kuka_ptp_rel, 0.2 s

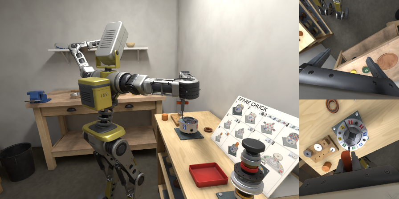R joints 38 91 -34 125 95 -93 -84, 311 -370 165, -2 2 -100, -88 -48 0, 15. L joints -3 131 29 102 136 -100 29, 331 316 410, 0 0 -100, 0 100 0, 110. Torso joints 437. Base. Camera -552 -799 509, 74 60 -28, 62 -78 -3

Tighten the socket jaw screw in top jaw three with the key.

R: PTP_REL {A1 -0.55, A2 1.03, A3 0.08, A4 0.34, A5 0.37, A6 1.69, A7 25.29}
R: GRIP(0.0)
